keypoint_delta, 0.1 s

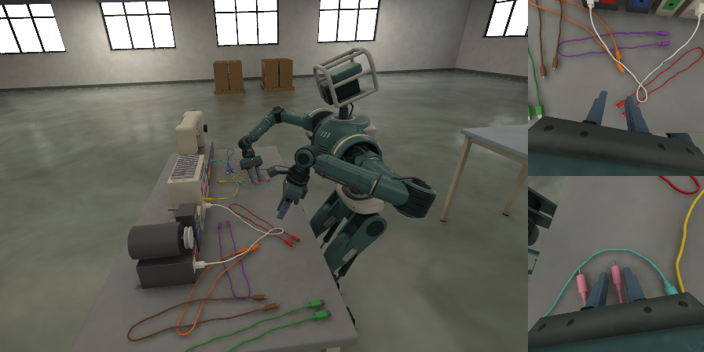R -61 654 1271, 26 79 -56, -90 0 -43, 29. L 40 504 747, -37 93 2, 7 0 100, 33. Base. Camera 672, -1 45 90, 100 3 0

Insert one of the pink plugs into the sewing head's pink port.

R500502500473500488526500513 L500500500 B500500500
